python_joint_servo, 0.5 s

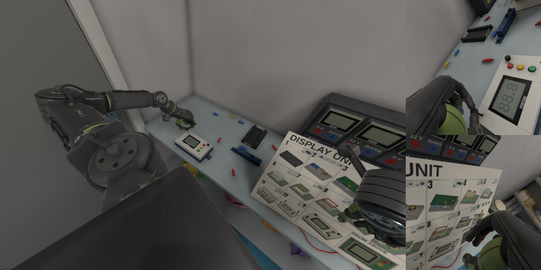R joints 109 24 -107 124 75 -100 139, 403 -101 202, 0 0 -100, 76 -65 0, 19, tips 15 30 124, 24 64 125, 6 64 125, -10 41 66, -22 39 59. L joints 95 110 -118 101 115 -38 -48, 306 523 62, 0 -4 -100, -93 36 -1, 2, tips 18 -34 106, 18 -57 108, 7 -45 63, -10 -43 56, -22 -42 51. Torso joints 431. Base. Head 53 49. Camera 68 65 597, 39 53 -75, 80 -60 0
right.servo_j([1.908, 0.411, -1.874, 2.162, 1.310, -1.747, 2.417])
right.gripper.move(0.019)
right.move_thumb(0.015, 0.030, 0.124)
right.move_index(0.024, 0.064, 0.125)
right.move_middle(0.006, 0.064, 0.125)
right.move_ring(-0.010, 0.041, 0.066)
right.move_little(-0.022, 0.039, 0.059)
left.servo_j([1.659, 1.922, -2.061, 1.756, 2.000, -0.663, -0.836])
left.gripper.move(0.002)
left.move_thumb(0.018, -0.034, 0.106)
left.move_index(0.018, -0.057, 0.108)
left.move_middle(0.007, -0.045, 0.063)
left.move_ring(-0.010, -0.043, 0.056)
left.move_little(-0.022, -0.042, 0.051)
torso.move(0.431)
base.move(0.000, 0.000, 0.000)
head.move(0.931, 0.849)

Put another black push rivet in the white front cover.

right.gripper.move(0.018)
right.move_index(0.024, 0.064, 0.126)
right.move_ring(-0.010, 0.040, 0.066)
right.move_little(-0.021, 0.039, 0.059)
left.servo_j([1.661, 1.911, -2.081, 1.747, 2.010, -0.645, -0.847])
left.gripper.move(0.000)
left.move_thumb(0.018, -0.040, 0.103)
left.move_index(0.020, -0.051, 0.105)
left.move_middle(0.007, -0.044, 0.064)
left.move_ring(-0.011, -0.042, 0.056)
left.move_little(-0.021, -0.042, 0.051)
head.move(0.929, 0.848)
